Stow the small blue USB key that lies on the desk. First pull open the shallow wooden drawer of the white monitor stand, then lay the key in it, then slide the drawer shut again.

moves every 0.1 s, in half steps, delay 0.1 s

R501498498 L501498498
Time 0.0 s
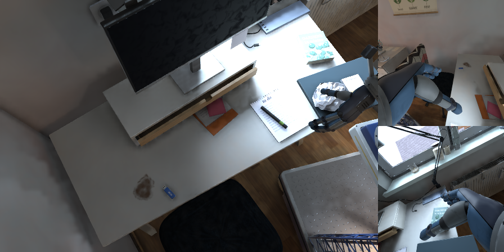C568 R667681427410543492505530595080t513490603i518589604m503590605r489590602e716590358 L578662324441574534541491591080t513510603i518411604m503411605r489410602e683590303

Lm500501500
Li498500500m500516499r500509501
Li496500500m500537488r500536496
Li496500500m501548468r502554473
L499500498i497500500m502537463r502546457
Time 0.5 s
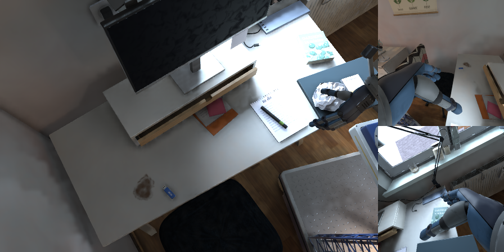C568 R667681426410543492505530595080t513490603i518589604m503590605r489590602e716590358 L578662324441574534541491591069t513510603i514411604m504446594r489444598e684590303

Lm502518471r502523461
Lr501505479
Lm500502494r500501493
Lm500500496r500500496
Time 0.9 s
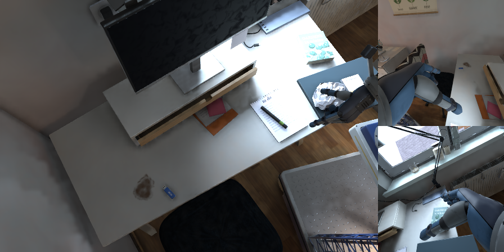C568 R667681426410543492505530595080t513490603i518589604m503590605r489590602e716590358 L577662324441574534541491591060t513511603i513411604m505464565r492467559e683590303

L489508505500504500500r500499496
L470522518501510502500
L454538529501516502500
L447550535501522504500
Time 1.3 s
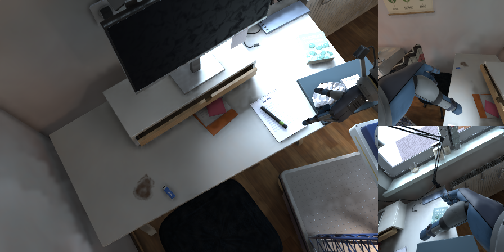C568 R667681426410543492505530595080t513490603i518589604m503590605r489590602e716590358 L572666328443573537547491588061t513511603i513411604m505463562r491466555e675588308

L444556538501524504500
L446556539501524504500
L446554539501524504500
L444556540501524504500
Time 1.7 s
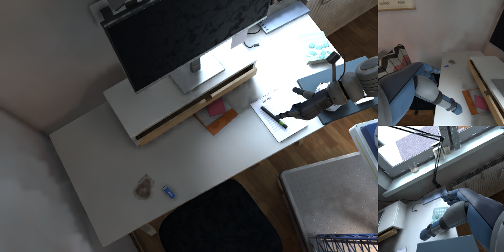C568 R667681426410543492505530595080t513490603i518589604m503590605r489590602e716590358 L560679337449572547562492578061t513511603i513411604m505463562r492466555e654586318

L443558542502524506500
L443562544502526506500e389526536
L443568548502530506500
L441574551503532505500
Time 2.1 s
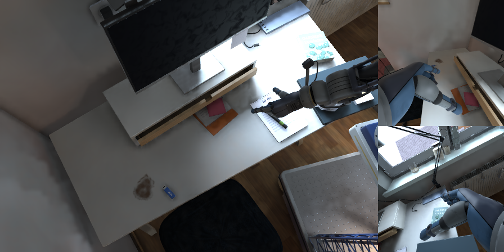C568 R666681426410543492505530595080t513490603i518589604m503590605r489590602e716590358 L547693347457570557576495565061t513511603i513411604m505463562r492466555e630592327

L442578555503534505500
L442580555502536506500
L446582554502536506500
L448582553502536506500
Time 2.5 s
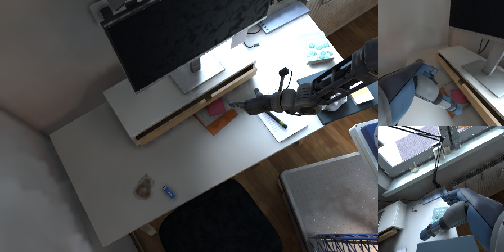C568 R666681426410543492505530595080t513490603i518589604m503590605r489590602e716590358 L535711360470568567590496543061t513511603i513411604m505463562r492466555e605606329

L450582555500536508500
L456580551502534508500
L467564540502528506500
L478544527501520504500
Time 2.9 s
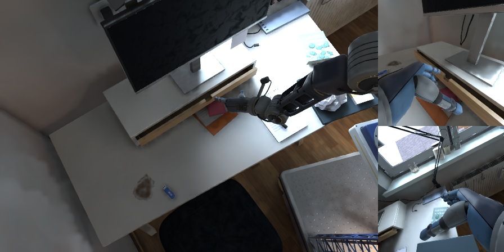C568 R666681426410543492505530595080t513490603i518589604m503590605r489590602e716590357 L526727371485566573598500520061t513511603i513411604m505463562r492466555e588624328

L490520515
L497504503500502500500
hold
hold
hold
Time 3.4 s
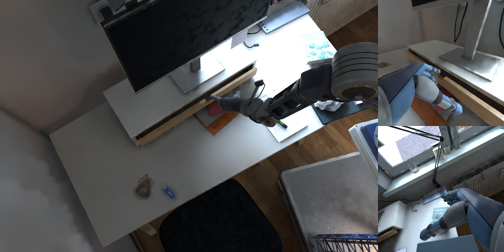C568 R666681426410543492505530595080t513490603i518589604m503590605r489590602e716590357 L525730373487566574599501516061t513511603i513411604m505463562r492466555e586627328

hold
L501496498
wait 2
L500500500
L494514508
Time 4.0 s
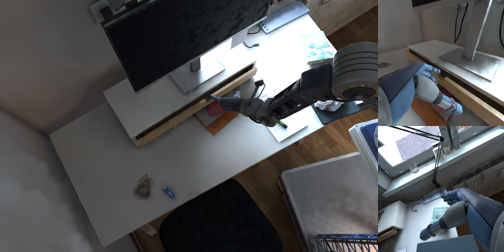C568 R666681426410543492505530595080t513490603i518589604m503590605r489590602e716590358 L525730373487566574599501516061t513511603i513411604m505463562r492466555e586627328

L486530516
L480536520
L480534520
L482528519
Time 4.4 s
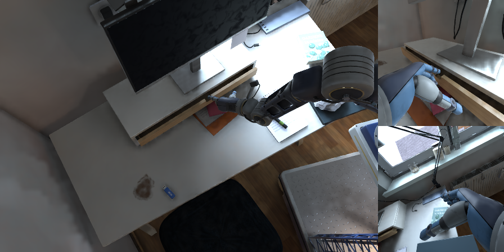C568 R666681426410543492505530595080t513490603i518589604m503590605r489590602e716590357 L521737377487566574599501516061t513511603i513411604m505463562r492466555e582635331

L486524518
L490522515
L493522512
L497514505
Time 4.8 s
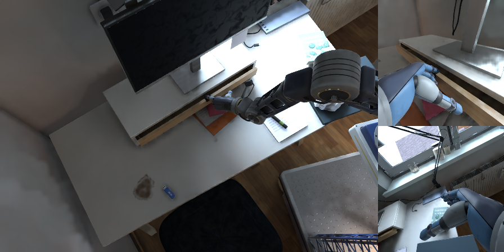C568 R666681426410543492505530595080t513490603i518589604m503590605r489590602e716590357 L518743381488566574599501516061t513511603i513411604m505463562r492466555e580640333

hold
hold
L511496480495500497500
L525494462490500492500
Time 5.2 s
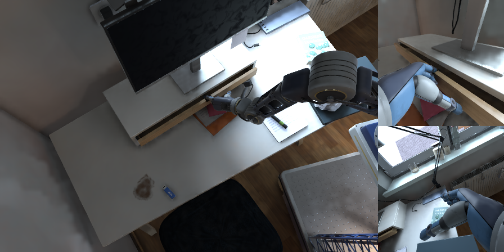C568 R666681426410543492505530595080t513490603i518589604m503590605r489590602e716590357 L519744380488567573599501516061t513511603i514411604m505463562r492466555e580640333

L532494450487500491500i498500500
L535496443487498491500i497502500
L536496441487498489500
L536494441487498489500
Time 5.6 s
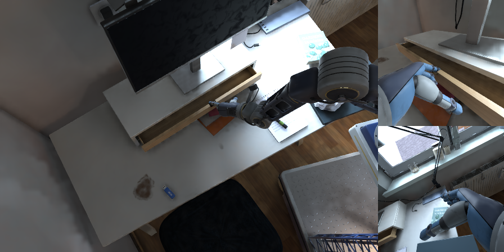C568 R666681426410543492505530595080t513490603i518589604m503590605r489590602e716590357 L526743370493574567599496515061t513511603i516410603m505463562r492466555e582633330

L536494441487498489500i494503501
L535496443489498490500
L527494455492498494500
L520494466
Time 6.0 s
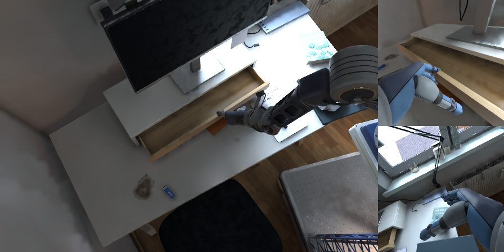C568 R666681426410543492505530595080t513490603i518589604m503590605r489590602e716590357 L532741359497580560598492516061t513511603i515410604m505463562r492466555e585628326

L513496480i494504500
hold
hold
Li495503500
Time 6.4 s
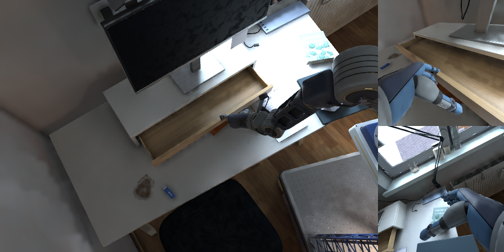C568 R666681426410543492505530595080t513490603i518589604m503590605r489590602e716590357 L533741358497580560598492516061t513511603i512411603m505463562r492466555e586627325

hold
L502498493i496503500
Li496504501
Li497505501
Li497507501
Li497508501
Li498508502
Li498508502
L505500495499498498500i498509502
Li498509502
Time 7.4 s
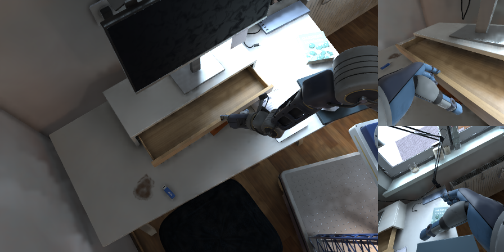C568 R666681426410543492505530595080t513490603i518589604m503590605r489590602e716590357 L533741358497580560598491516059t513511603i513415605m505463562r492466555e586627325

Li498510502
hold
L505496497i498510502
L505476497
L500458492t500495501i499510502
L479460468498492501500t500488501i500504500
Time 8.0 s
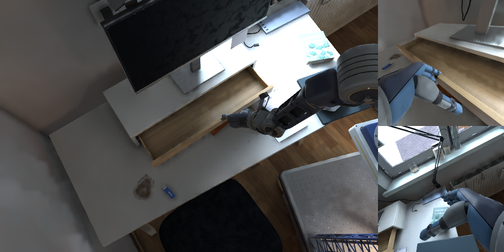C568 R666681426410543492505530595080t513490603i518589604m503590605r489590602e716590357 L533737357497580560598491517054t513510603i511423607m505463562r492466555e588623324

L457472441496486501500t500486501i502494499
L443486420496484499500t500487500i501491498
L438494409496482499500t500488500
L436498407494482502500t500488500
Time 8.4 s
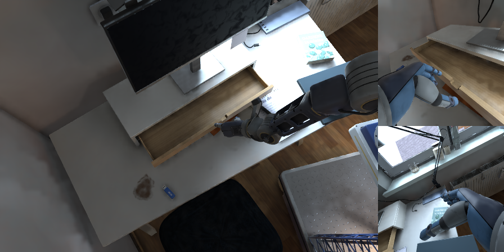C568 R666681426410543492505530595080t513490603i518589604m503590605r489590602e716590357 L520733339490582556595492529039t513492604i512417605m505463562r492466555e588622316

L434500408494482502500t500489500
L435504405494482502500t500498500i500506501e485524469
L436504407494482502500t501485497i501523501m500500498r500500498
L436508409494482500500t500501500i500511500m499500500r500500501
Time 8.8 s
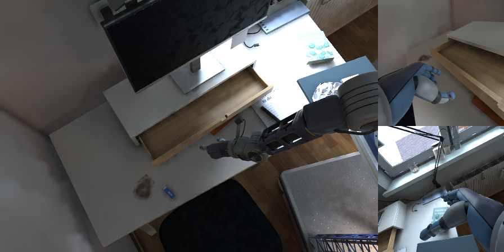C568 R666681427410543492505530595080t513490603i518589604m503590605r489590602e716590358 L507734322483584551591494540028t513484604i513424606m505463562r492466555e585628308

L436510409494482502500t500501500i500508499m500500501r500500501
L436512407494482502500t500503501i500506499m500500501r500500501
L436514409494482502500i500505500
L436516409494482502500i500505500
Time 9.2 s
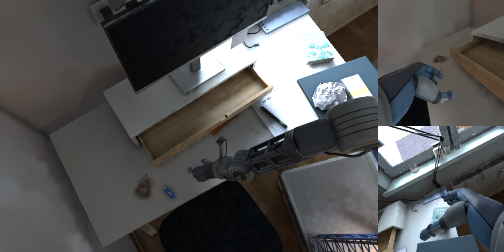C568 R666681426410543492505530595080t513490603i518589604m503590605r489590602e716590358 L491738300476586544584496554021t513483604i513436606m505463563r491466556e582637298

L436518409494482502500t500492499i500509499
L436518409494482502500t502475492i503525492m500500498r500500498
L440516415494482502500t500492498i501509498m500500499r500500499
L451512432494486502500t499507501i499494501m500500501r500500501
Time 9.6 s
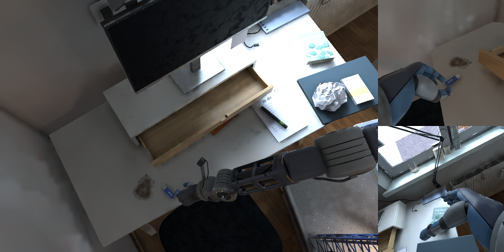C568 R666681426410543492505530595080t513490603i518589604m503590605r489590602e716590358 L478742281470588537577499564000t514468601i514452602m505464561r492466554e579652288

L466508451496490501500m500500501r500500501
L483502474
L495498489
hold
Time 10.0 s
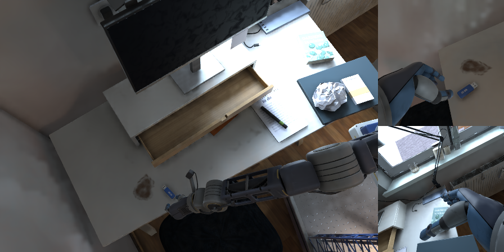C568 R666681426410543492505530595080t513490603i518589604m503590605r489590602e716590358 L474743276469588535575500567018t512482604i513439605m505464562r491466555e578660285

hold
L493514512500498500500
L486530526500496500500
L481542536500496500500
L481542536500496500500
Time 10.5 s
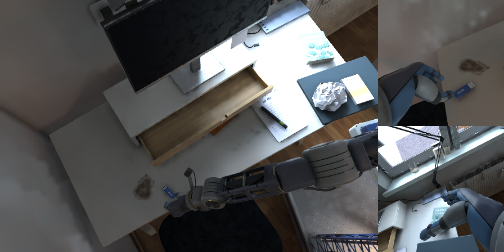C568 R666681426410543492505530595080t513490603i518589604m503590605r489590602e716590358 L471749281468588534573500568018t512483604i513439605m505463562r491466555e575665291

L486538526
L491530515501498502500
L497526505
L501522502
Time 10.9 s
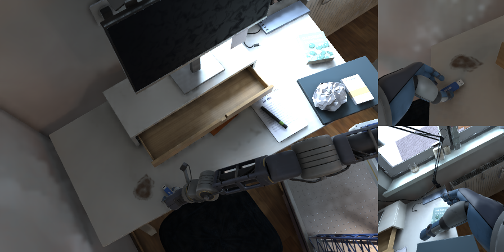C568 R666681426410543492505530595080t513490603i518589604m503590605r489590602e716590358 L469756286467588534572500569018t512483604i513439605m505463562r491466555e573673295

L501512498
hold
hold
Lt500494500i500505500
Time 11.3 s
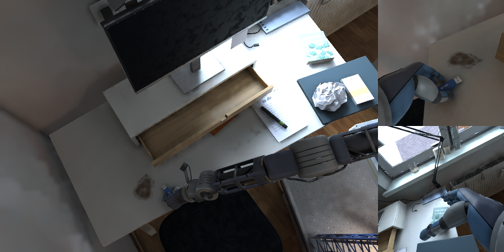C568 R666681426410543492505530595080t513490603i518589604m503590605r489590602e716590358 L469758285467588534572500569018t512483604i513439605m505463562r491466555e573675295

Lt500488500i500511500
Lt500494500i500506500
Lt500494499i501505499m500500499r500500499
L501500498t501490497i502509497m500500497r500500497
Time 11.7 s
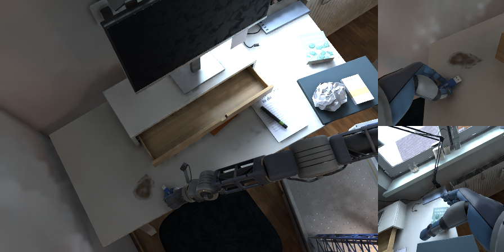C568 R666681426410543492505530595080t513490603i518589604m503590605r489590602e716590358 L469758285467588534572500569008t513476604i513446605m505463562r491466555e573675295

Lt501488496i502511496
Lt500493498i501506498m500500497
Lt499496499i500504499m500500497r500500498
Lr500500498
Lm500500497r500500498
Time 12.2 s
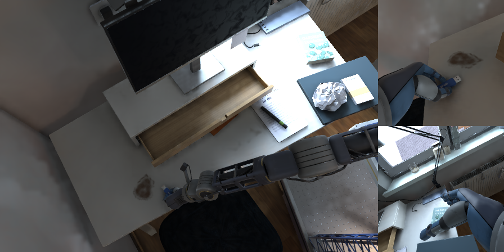C568 R666681426410543492505530595080t513490603i518589604m503590605r489590602e716590358 L469758285467588534572500569007t514475604i513447605m505463558r492466552e573675295

Lr500500498
L502496499
L502482499
L501464502m500499499r500499499
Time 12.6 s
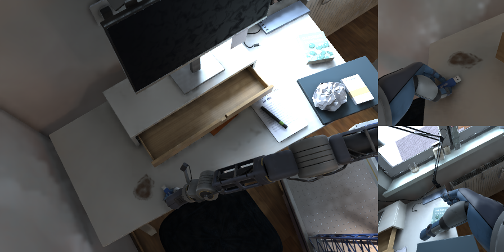C568 R666681426410543492505530595080t513490603i518589604m503590605r489590602e716590358 L469757285467588534572500569007t513475604i513447605m505463556r492466550e573674296

L500448515
L501440529
L502428545
L501418558
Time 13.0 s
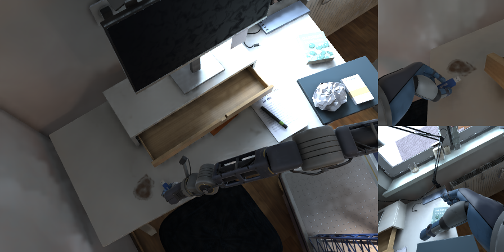C568 R666681426410543492505530595080t513490603i518589604m503590605r489590602e716590358 L469742293467588534572500569007t513475604i513447605m505462555r492465549e573662300

L500418570
L500428579t501495499r500499500e509442549
L501454591
L502480599
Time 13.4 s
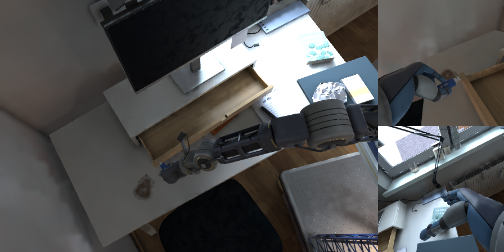C568 R666681426410543492505530595080t513490603i518589604m503590605r489590602e716590358 L469730308467588534572500569007t513475604i513446605m505462555r491465549e575649312

L501498605
L501504605
L501508605
L502506601
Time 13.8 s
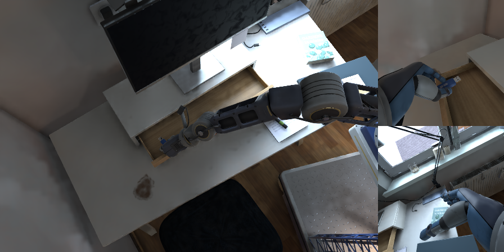C568 R666681426410543492505530595080t513490603i518589604m503590605r489590602e716590358 L469731331467588534572500569007t513475604i513446605m505462555r491464549e575651329

L503504580
L502502555
L501500527
hold
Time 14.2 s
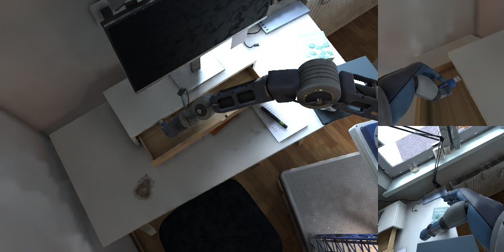C568 R666681426410543492505530595080t513490603i518589604m503590605r489590602e716590358 L469732344467588534572500569007t513475604i513446605m505462555r491464549e576653338

hold
hold
L501522502
L499546504
L500552506t502495499i501506499
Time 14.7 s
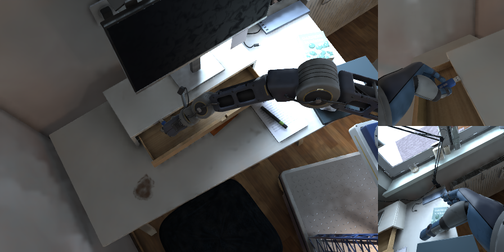C568 R666681426410543492505530595080t513490603i518589604m503590605r489590602e716590358 L469737345467588534572500569007t513474604i513446605m505462555r491464549e575657338

L499542502r500500499
L500534500
L499524498
L501512498
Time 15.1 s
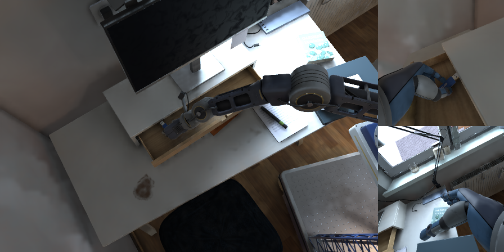C568 R666681426410543492505530595080t513490603i518589604m503590605r489590602e716590358 L468745346467588534572500569007t514475604i513447605m505462555r491464548e574664339

hold
hold
Lt500497499i500502499
Lt501500500i499500500
Lt500502500i500498500
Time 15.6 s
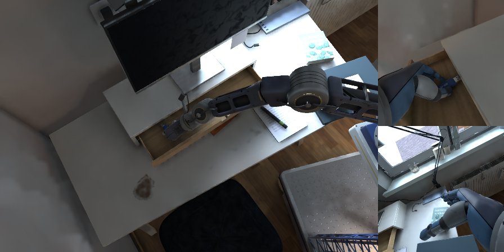C568 R666681426410543492505530595080t513490603i518589604m503590605r489590602e716590358 L468746345467588534572500569008t514475604i513447605m505462555r492464548e574665340

Lt500504500i500496500
Lt499506500i500493500m500500502r500501502
Lt499507500i500492500m500499503r500501504
Lt498507500i499492500m500501506r500501505
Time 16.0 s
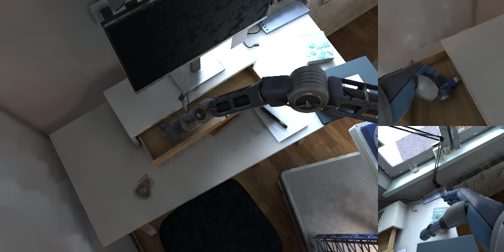C568 R666681426410543492505530595080t513490603i518589604m503590605r489590602e716590358 L468746345467588534572500569015t514480604i513442605m505462556r492465550e574665340

Lt498506500m500501505r500501505
L502486499
L501464498t499501500i500499500m500500502r500501503
L506440490501504502500t500494500i501504500r500500501
